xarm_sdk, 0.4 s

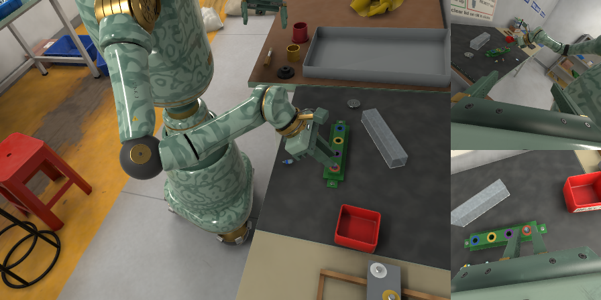R 484 -376 58, 63 -13 -77, -20 -98 0, 22. L 334 48 199, 7 -96 -28, -94 -15 31, 110. Base. Camera 398 -884 682, -20 64 -74, 98 10 -18
right.set_servo_cartesian([483.9, -376.3, 57.8, -179.9, -39.8, -11.8])
right.set_gripper_position(170)
left.set_servo_cartesian([334.3, 47.9, 199.5, 131.5, -65.2, -34.8])
left.set_gripper_position(850)
base.move(0.0, 0.0, 0.0)

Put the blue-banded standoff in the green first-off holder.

right.set_servo_cartesian([420.2, -356.2, 82.3, -180.6, -35.3, 2.5])
right.set_gripper_position(274)
left.set_servo_cartesian([334.0, 48.0, 199.5, 131.5, -65.2, -34.9])
base.move(0.1, 0.0, 0.0)
